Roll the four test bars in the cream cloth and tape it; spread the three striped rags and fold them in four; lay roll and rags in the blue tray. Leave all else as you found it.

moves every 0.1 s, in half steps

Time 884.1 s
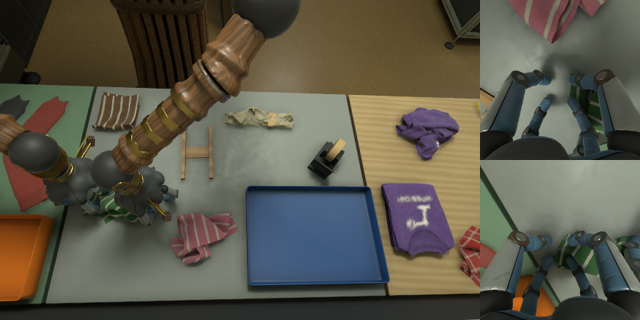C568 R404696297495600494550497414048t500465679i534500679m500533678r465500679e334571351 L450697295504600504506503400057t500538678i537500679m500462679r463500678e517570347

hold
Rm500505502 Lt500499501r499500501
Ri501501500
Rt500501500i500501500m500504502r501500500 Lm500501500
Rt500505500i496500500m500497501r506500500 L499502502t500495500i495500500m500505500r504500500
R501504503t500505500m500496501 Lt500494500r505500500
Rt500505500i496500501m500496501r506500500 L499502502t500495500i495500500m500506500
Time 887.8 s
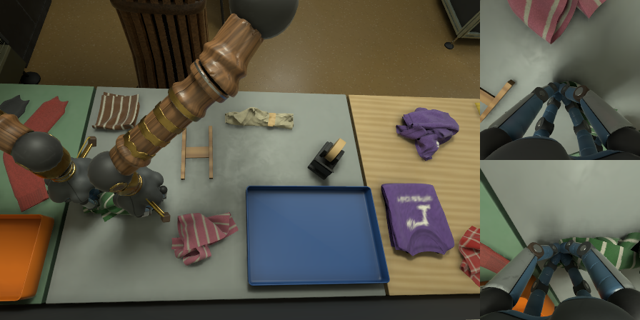C568 R404697297494600494550498414003t500490679i511500679m499513678r490502679e335571351 L450696294504600504506504400000t500508680i510499683m498494682r486500679e516570347

L497506501
L497506501
R502502501 L496506500
R504502502
L498506499
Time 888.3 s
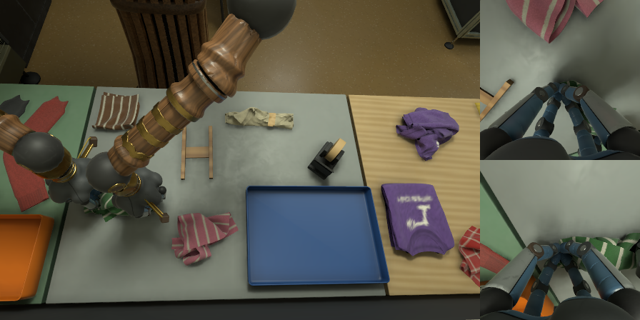C568 R405697297494600494550498414003t500490679i511500679m499513678r490502679e335571351 L449696294505600504506504400000t500508680i510499683m498494682r486500679e515570347

L498506499
R504502502
L498506499
L498506499
hold
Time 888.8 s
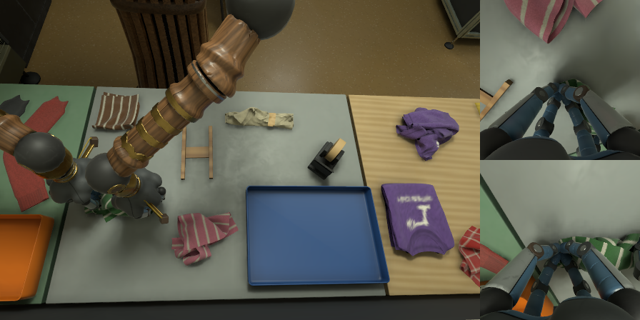C568 R405697297494600494550498414003t500490679i511500679m499513678r490502679e336572351 L449696293505600504506504400000t500508680i510499683m498494682r486500679e514571347

L497506501
hold
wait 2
R501490503 L499494502
R499478502 L502482501e502488496
R497466501 L504470500
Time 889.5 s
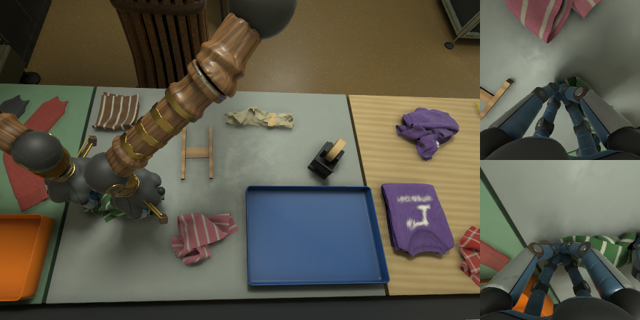C568 R405694297494600494550498414003t500490679i511500679m499513678r490502679e335570350 L449694293504600504506504400000t500508680i510499683m498494682r487500679e515569346

R496460505e493476495 L506462502
R496462505 L505464504
R497472503 L503472503r531497477
R499486502 L501484503
hold
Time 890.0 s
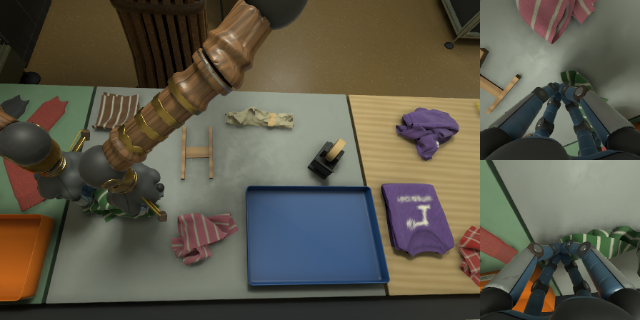C568 R404687297494600494550498414003t500490679i511500679m499513678r490502679e332565350 L450687293504600504506503400000t500508680i510499683m498494682r488502678e519564346

Lt500479486i468501476m502529476r525498484
hold
Lt500478485i467502474m503530474r525498482
Lt500476483i463503470m503535471r529498478
Lt500479485i466503474m504532475r526498481
Lt500486490i475503483m504524483r517498489
